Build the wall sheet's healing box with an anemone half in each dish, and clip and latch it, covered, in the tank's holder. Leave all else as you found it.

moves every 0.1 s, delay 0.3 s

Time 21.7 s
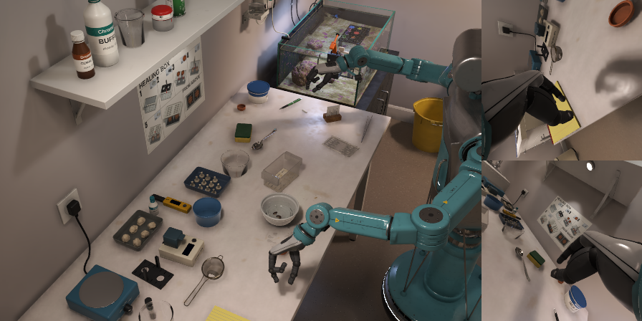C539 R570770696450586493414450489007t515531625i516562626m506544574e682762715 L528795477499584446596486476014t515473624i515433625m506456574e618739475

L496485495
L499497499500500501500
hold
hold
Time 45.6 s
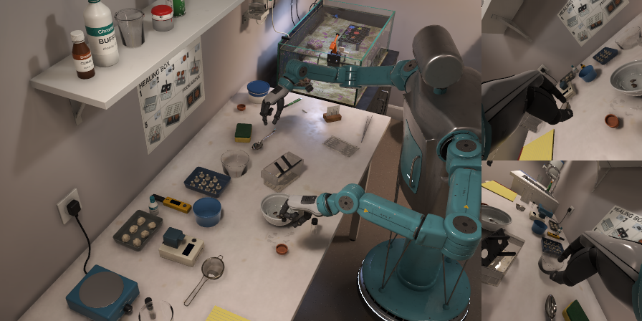C539 R527779644492596472419477446014t515526625i515567626m506544574e608764704 L534772513470595510589532469009t515470624i515436625m507456574e633737465

R503511458504489488500
R502508468504491491500
R501505478502494495500
R501502490
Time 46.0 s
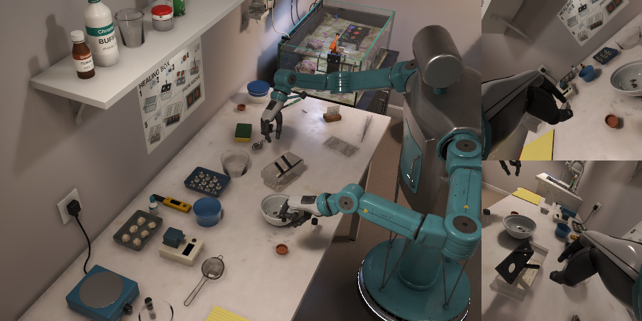C539 R529784626516596476426495432014t515526625i515567626m506544574e596762689 L534772513470595510589532469009t515470624i515436625m507456574e633737465

R500500497500500499500
R500500500
R500500500500500500500
hold
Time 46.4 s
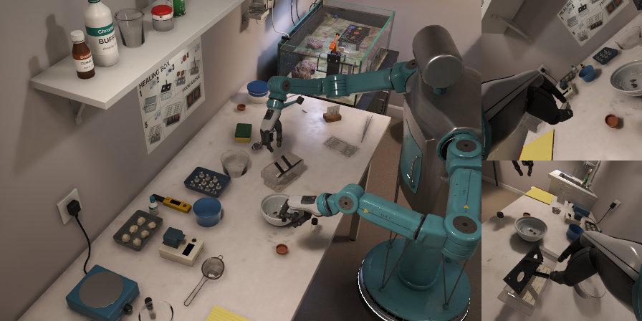C539 R529785620522595478430500429014t515526625i515567626m506544574e593761683 L534772513470595511589532468009t515470624i515436625m507456574e633737465

hold
R501508499501500501500
R502516497
R504521496501500501500
R504524495502500502500
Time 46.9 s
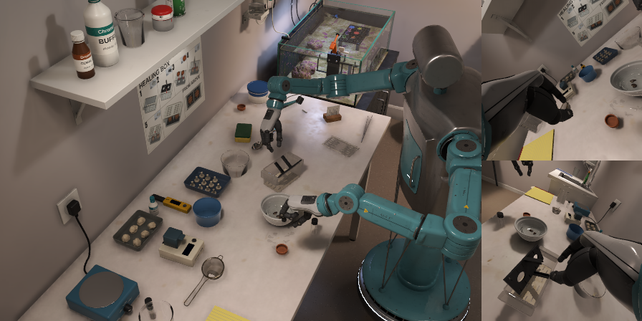C539 R529785620522595478430500429014t515526625i515567626m506544574e593761683 L534772513470595511589532469009t515470624i515436625m507456574e633737465

R504525496502500502500
R503523496501500502500
R502519498
R501515499
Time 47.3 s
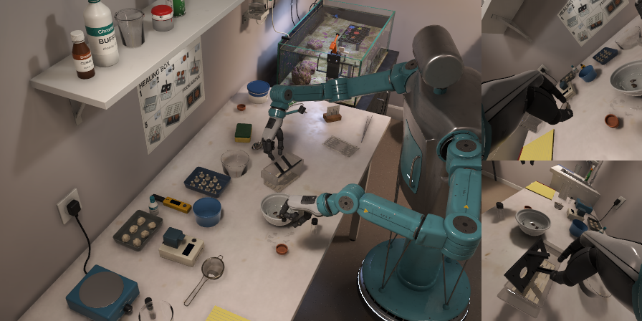C539 R531796618520596481430500429014t515526625i515567626m506544574e595767683 L534772513470595511589532469009t515470624i515436625m507456574e633737465

R500510500
R500506500
R500503500
hold
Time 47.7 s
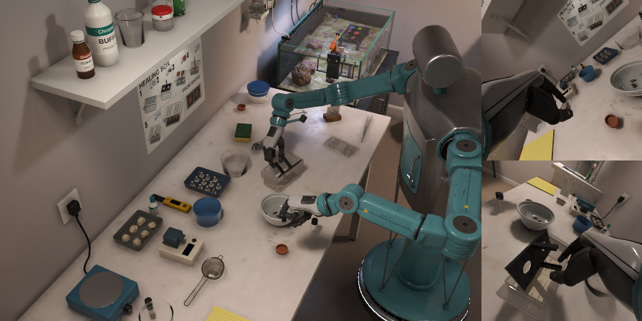C539 R531802617519597482430500428014t515526625i515567626m506544574e597769683 L534772513470595511589532469009t515470624i515436625m507456574e633737465

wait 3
Rt500507500i500494500
hold
Rt500507500i500494500
Rt501506500i501494500
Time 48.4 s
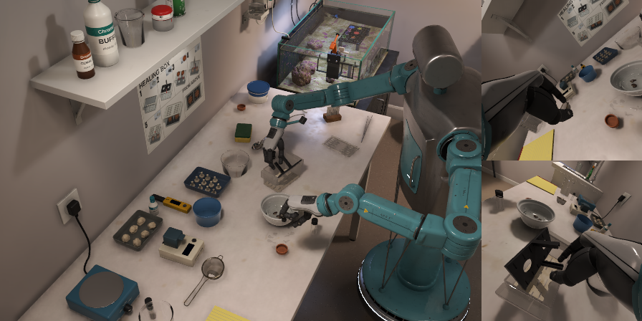C539 R531803617519597482430500429014t515526625i515567626m506544574e597770682 L534772513470595511589532469009t515470624i515436625m507456574e633737465

Rt500505500i501494500
Rt500505500i501494500
Rt500502499i500497499
Rt501508497i501492497m500500499
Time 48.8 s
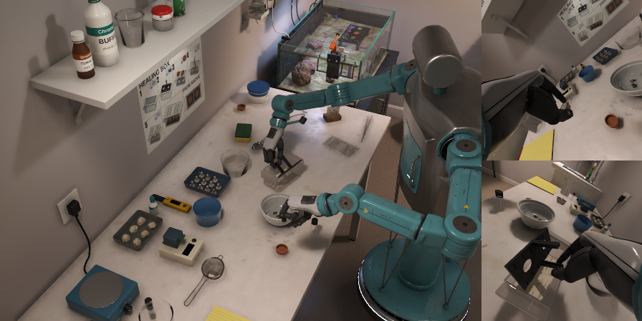C539 R531803617519597482430500429002t515535625i516559626m506544574e597770682 L534772513470595511589532469009t515470624i515436625m507456574e633737465

Rt501514494i502486494m500500497
Rt502518493i503483493
R500497500m500500497
R500493500m500500497
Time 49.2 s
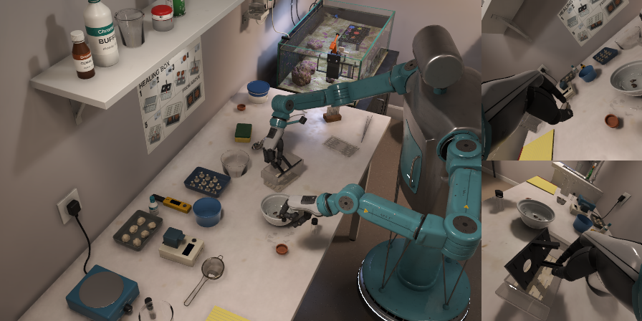C539 R531803617519597482430500429000t515536625i516557626m506544574e597770682 L534772513470595511589532469009t515470624i515436625m507456574e633737465

R500489500502500501500m500500497
R501487499503500503500m500500497
R502488499506500506500
R502490499509500510500m500500497e499492507
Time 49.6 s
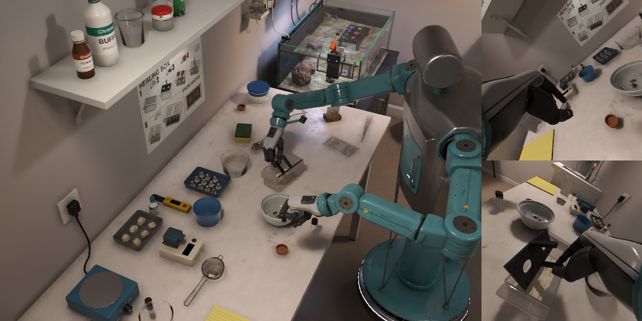C539 R531801617518597482430500429000t515537624i516556625m506544570e597769683 L534772513470595511589532469009t515470624i515436625m507456574e633737465

R502491499511500512500
R502491499511500512500
R502492499511500512500m500500497
R502492499512500512500
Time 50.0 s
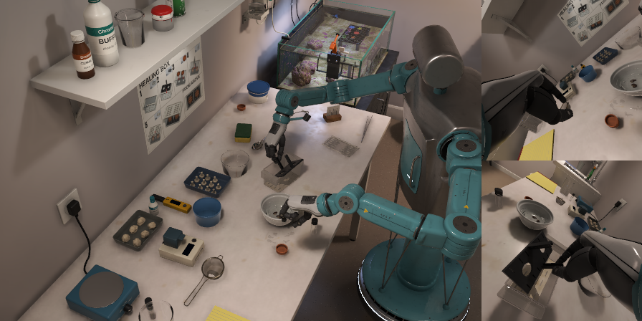C539 R531797617510599490430500429000t515537624i516556625m506544567e596767684 L534772513470595511589532469009t515470624i515436625m507456574e633737465

R502492499512500512500
R502492499511500512500
R502493499511499513500
R503493499512499512500
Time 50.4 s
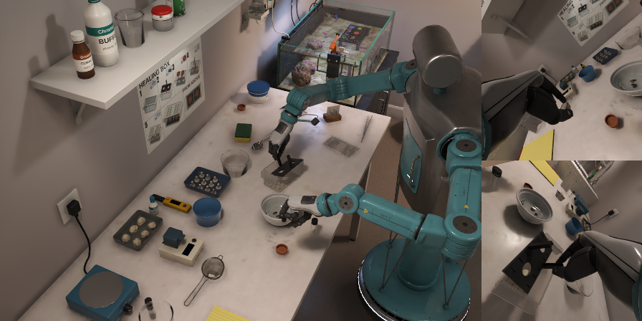C539 R532794618492599508430500429000t515537624i516556625m507544564e596764686 L534772513470595511589532469009t515470624i515436625m507456574e633737465

R503493498512500512500
R502493498511500512500
R502493499511500512500
R502493499512500512500
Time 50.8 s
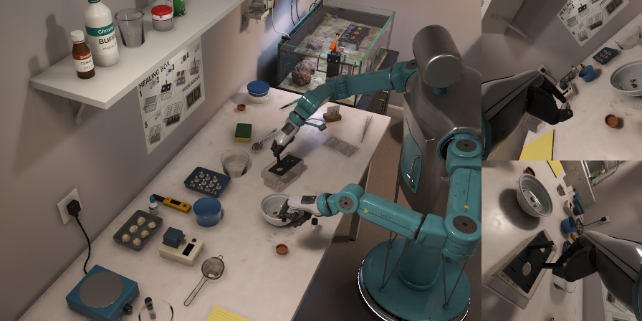C539 R532790618474593525431500428000t515537624i516556625m507544563e595763685 L534772513470595511589532469009t515470624i515436625m507456574e633737465

R502495499510500511500
R501496499507500508500
R501498500505500504500
hold
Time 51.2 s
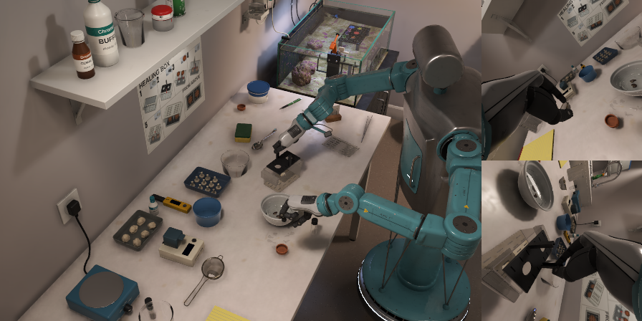C539 R532787618458581540431500428000t515537624i516556625m507544563e593762683 L534772513470595511589532469009t515470624i515436625m507456574e633737465

hold
R500500500500500500500
hold
hold
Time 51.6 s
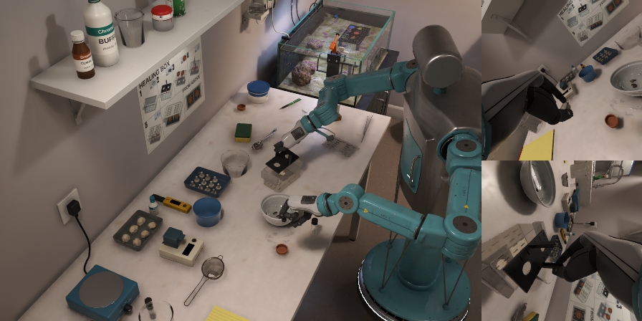C539 R532785618452574546431500428000t515537624i516556625m507544563e593762681 L534772513470595511589532469009t515470624i515436625m507456574e633737465

R499502500495500498500
R498503501491499496500
R498503502491499496500
R499504502493499496500
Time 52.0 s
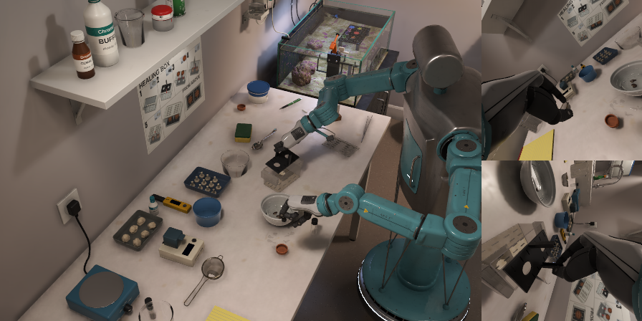C539 R532786618452575546431499428000t515537624i516556625m507544563e593762682 L534772513470595511589532469009t515470624i515436625m507456574e633737465

R500506500496500498500
R500510500
R500515500
R500520500
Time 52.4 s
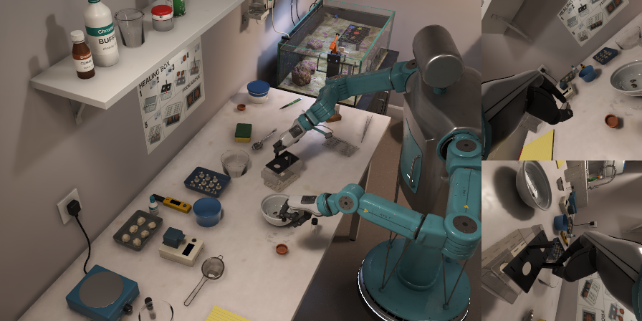C539 R532787618456582536431495427000t515537624i516556625m507544563e595763685 L534772513470595511589532469009t515470624i515436625m507456574e633737465

R500524500e505508502
R500527500
R500525501
R500523500
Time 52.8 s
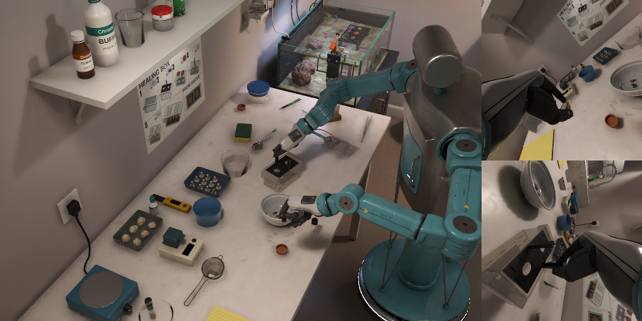C539 R532795618456582536431494428000t515537624i516556625m507544563e597767685 L534772513470595511589532469009t515470624i515436625m507456574e633737465

R500517500
R500512500
R500508500
R500506500
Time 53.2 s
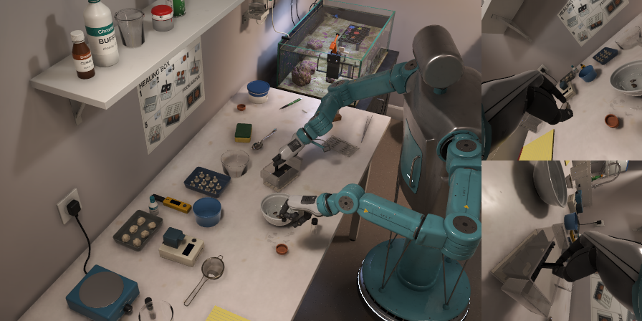C539 R532805618456582536431494428000t515537624i516556625m507544563e599771685 L534772513470595511589532469009t515470624i515436625m507456574e633737465

hold
hold
hold
hold
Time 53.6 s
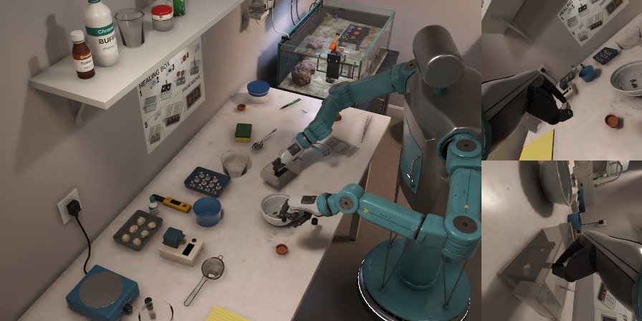C539 R532808618456582536431494428000t515537624i516556625m507544563e600772685 L534772513470595511589532469009t515470624i515436625m507456574e633737465

hold
Rt501508498i501491497
Rt501500500i500499500
Rt500499500i500501500
Rt500499500i500501500
Rt500498500i500502500
Rt500497500i500502500
Rt500494500i499506500m500500503
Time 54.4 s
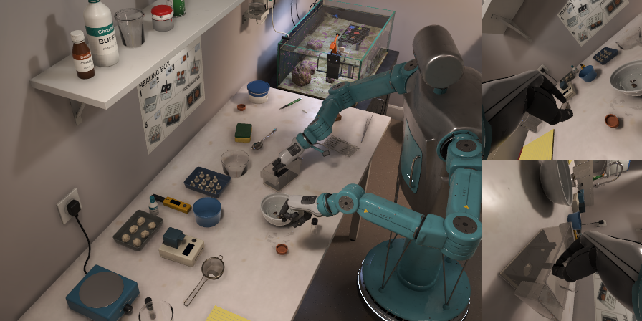C539 R532808618456582536431494428001t515535624i516558626m507544563e600772685 L534772513470595511589532469009t515470624i515436625m507456574e633737465

Rt500494500m500499504
Rt500496500m500498505
R500500500t500499500m500500506
Rm500500505
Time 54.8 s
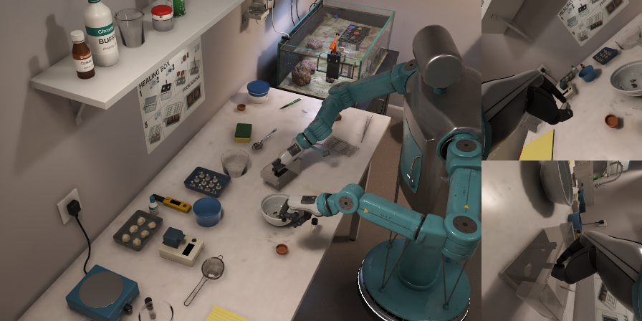C539 R532808618456582536431494428007t515531624i515562626m507544565e600772685 L534772513470595511589532469009t515470624i515436625m507456574e633737465

Ri500501499m500501504
R500497500i500500499
R501491499m499500502
R503481498
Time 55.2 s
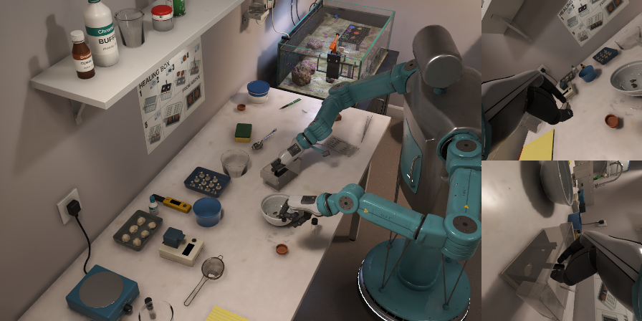C539 R532808618456582536431494428010t515529624i515564626m507543572e600772685 L534772513470595511589532469009t515470624i515436625m507456574e633737465

R506470496
R506467495
R505474496e492487498
R503484497
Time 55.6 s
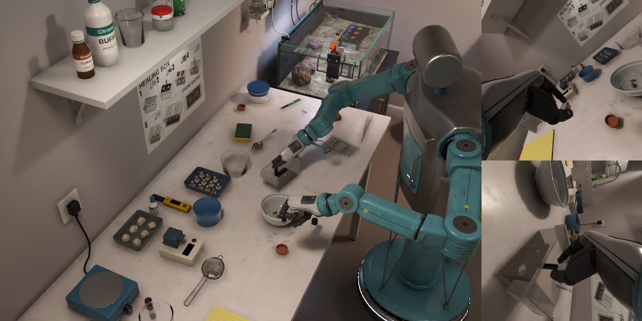C539 R533800617456582535431494428010t515529624i515564625m506543574e598770685 L534772513470595511589532469009t515470624i515436625m507456574e633737465

hold
hold
R500500500
hold
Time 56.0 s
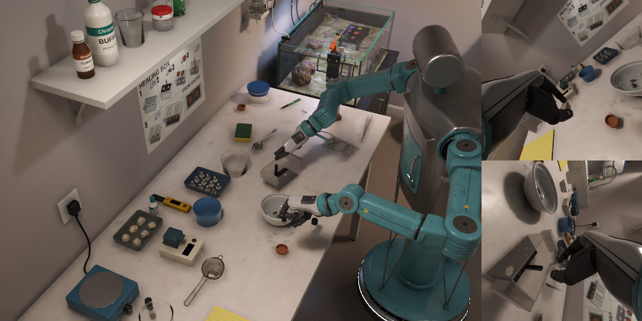C539 R534793616456582535431494428010t515529624i515564625m506543574e596766684 L534772513470595511589532469009t515470624i515436625m507456574e633737465

hold
R496501515497504499500t500501500i500501500
R491502531495509499500t501505499i501497499
R487503544493512500500t500502500i500500501
R485502551492515500500t500503499i500499500
R485501554492516500500t501508498i501493498m500501498
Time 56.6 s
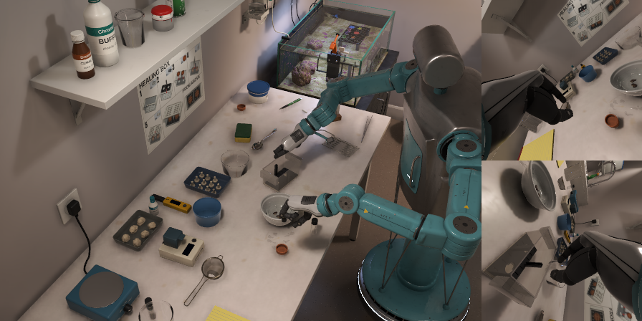C539 R533793622459584535427492432008t515530624i516564625m506543574e598767688 L534772513470595511589532469009t515470624i515436625m507456574e633737465

R485500555492516501500t500499500i500499500m500501501e517495528
R485500555492515501500t500503499i500495499m501500500e517493526
R485500555491515501500t501508498i501491498m500500497e517495523
R485500555491516501500t500498501i500501500m500500501e516495519
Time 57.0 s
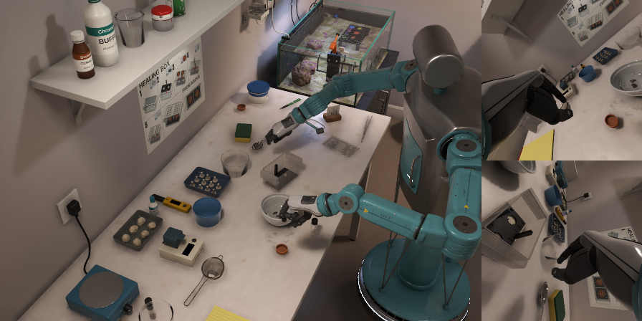C539 R527794645466588533414485452001t516536623i516560624m506544573e605766700 L534772513470595511589532469009t515470624i515436625m507456574e633737465

R484500555492516501500t500502500i500499500m499500500e514495516
R485500555492516501500t499492502i499507502m500500502e512495514
R485501555492516502500m500500501e510495512
R485500555492516502500i499504501
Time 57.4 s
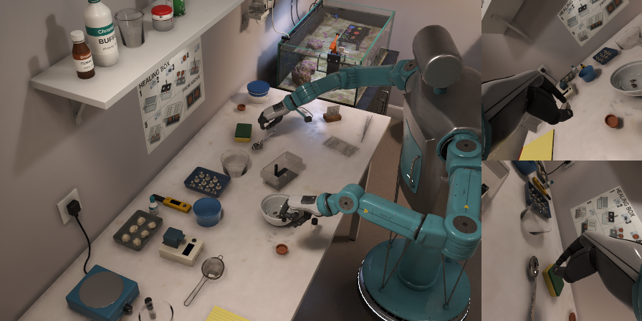C539 R522794666472591529406479473000t516537623i517557624m506544573e611764707 L534772513470595511589532469009t515470624i515436625m507456574e633737465

R485500555492516501500
R485500554491515501500
R485500554491515501500
R485501555492516501500
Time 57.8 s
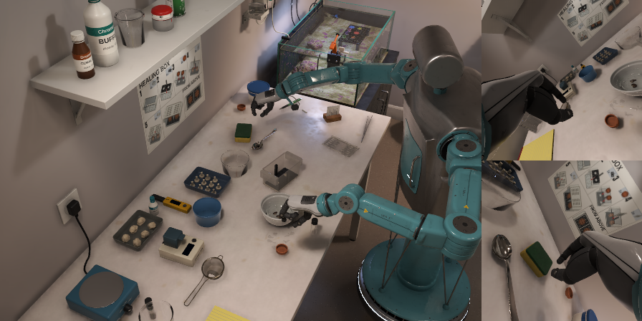C539 R515794693477595523403476502006t515531624i516562625m506544574e616761712 L534772513470595511589532469009t515470624i515436625m507456574e633737465

R486504554493516502500
R486511551493515502500
R487518547493513502500
R490517535495510503500
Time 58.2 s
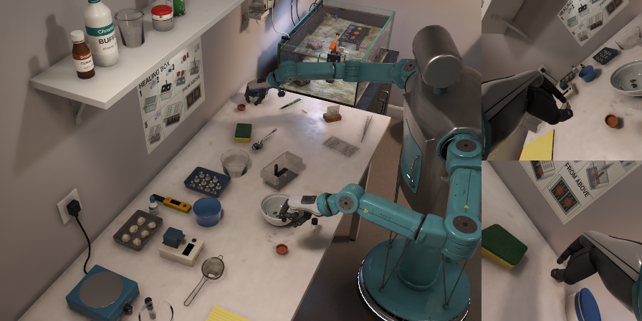C539 R510795713479597516406476525007t515531624i516562625m506544574e615760712 L534772513470595511589532469009t515470624i515436625m507456574e633737465

R494514522498507502500
R497507510
R499502503
hold
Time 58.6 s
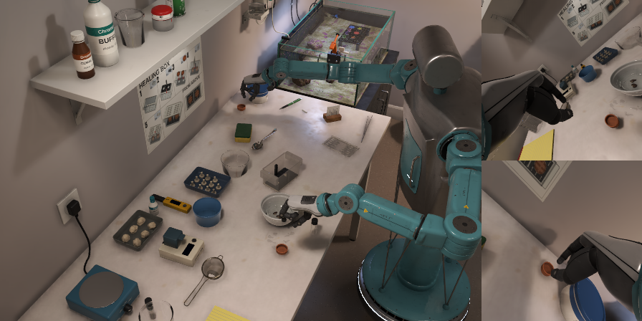C539 R505802732479597510413477544007t515531624i516562625m506544574e609760707 L534772513470595511589532469009t515470624i515436625m507456574e633737465

hold
hold
R498507500
R496515501
R495520501
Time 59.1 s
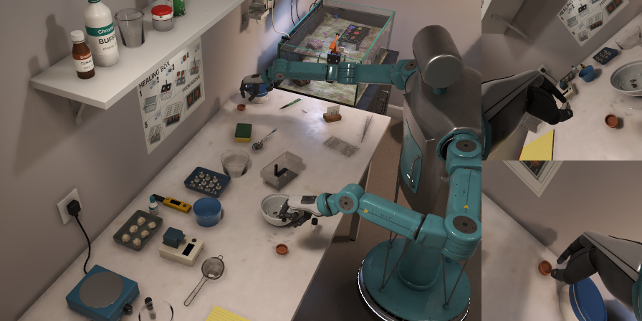C539 R505802733479597511413476544007t515531624i516562625m506544574e609760707 L534772513470595511589532469009t515470624i515436625m507456574e633737465

R496522501
R497520501
R498517500
R498512500
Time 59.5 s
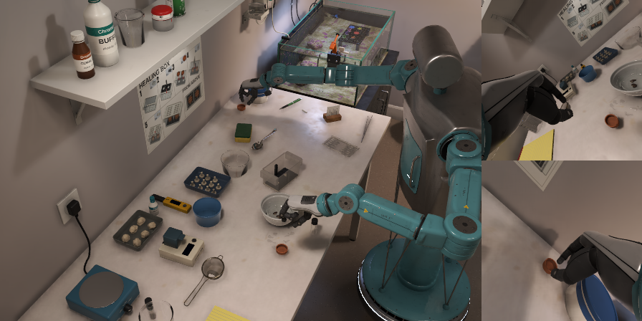C539 R503809733479597511413476544007t515531624i516562625m506544574e606761704 L534772513470595511589532469009t515470624i515436625m507456574e633737465

R499508501
hold
hold
hold
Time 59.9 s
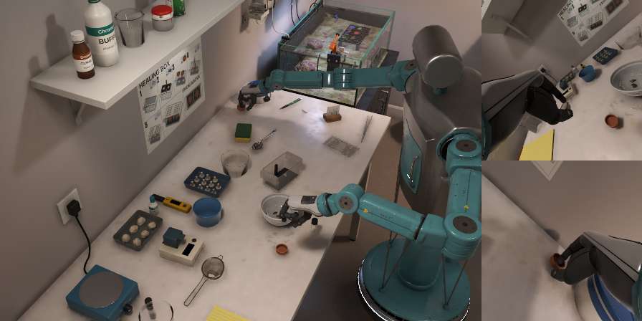C539 R503816733479597511413476544007t515531624i516562625m506544574e603763699 L534772513470595511589532469009t515470624i515436625m507456574e633737465

R500500500
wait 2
Rt500505500i500496500
hold
Ri500496500
Rt500504500i501495500
Rt500504500i501495500
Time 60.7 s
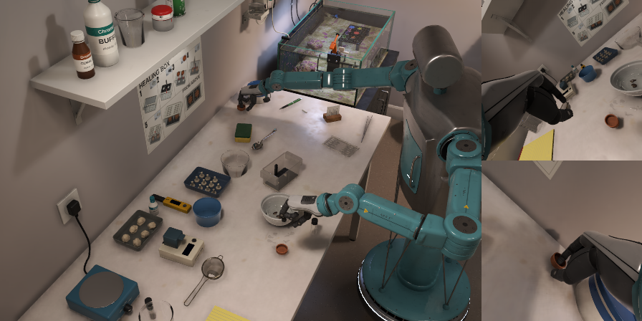C539 R503816733479597511413476544004t515533624i515560625m506544574e603763699 L534772513470595511589532469009t515470624i515436625m507456574e633737465

Rt500499500i501494500
Ri501494500
Rt500505499i500495498
Rt501512497i502491496m500500497
